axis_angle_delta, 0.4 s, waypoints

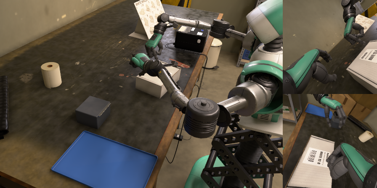R 575 -52 140, -25 -2 -97, 31 95 -10, 0, tips 21 44 80, 17 48 124, 6 44 74, -10 40 66, -22 38 60. L 590 139 169, 49 -31 -81, -69 43 -58, 52, tips 15 -13 125, 24 -80 125, 6 -81 125, -10 -40 66, -21 -39 60. Base. Camera 116 1039 748, 36 -73 -59, -88 -48 5

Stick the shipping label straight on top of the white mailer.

right position: -2.8 -9.8 3.0; rotation: 0.21 0.92 0.34 0.2; thumb: 0.0 0.0 0.0; index: 0.0 0.0 0.0; middle: 0.0 0.0 0.0; ring: 0.0 0.0 0.0; little: 0.0 0.0 0.0
left position: 0.0 0.0 0.0; rotation: 0.93 0.05 0.37 0.1; gripper: 5.2; index: 0.0 -0.1 0.0; middle: 0.0 0.0 0.0; ring: 0.0 0.0 0.0; little: 0.0 0.0 0.0
base: 0.0 0.0 0.0
